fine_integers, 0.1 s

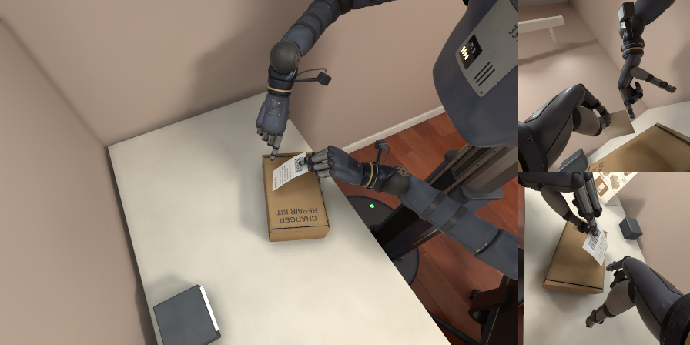R 457 -68 143, -3 -9 -100, 27 96 -9, 72, tips 15 -12 123, 15 106 124, 7 44 75, -10 40 66, -21 39 60. L 397 35 177, 85 -16 -50, -49 8 -87, 0, tips 15 -40 123, 17 -50 125, 6 -45 63, -10 -43 56, -22 -42 51. Base. Camera 511 423 776, 0 -52 -85, -100 1 0
45726,-6849,14284,-4339,-30939,1395,7152,1475,-1184,12311,1481,10552,12370,660,4382,7484,-1029,4006,6626,-2116,3916,5982,39667,3502,17740,-14577,17445,-10204,0,1513,-3959,12332,1688,-4963,12506,630,-4469,6316,-993,-4312,5572,-2189,-4189,5074,0,0,0

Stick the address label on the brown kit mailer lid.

45386,-6636,14273,-4340,-30939,1393,7159,1477,-1183,12316,1505,10525,12399,619,4357,7489,-1039,4016,6663,-2138,3939,6016,38754,3230,15930,-14384,17679,-10338,0,1627,-5029,11931,1925,-3651,11902,631,-4477,6315,-1005,-4335,5559,-2152,-4189,5065,-18,1,1
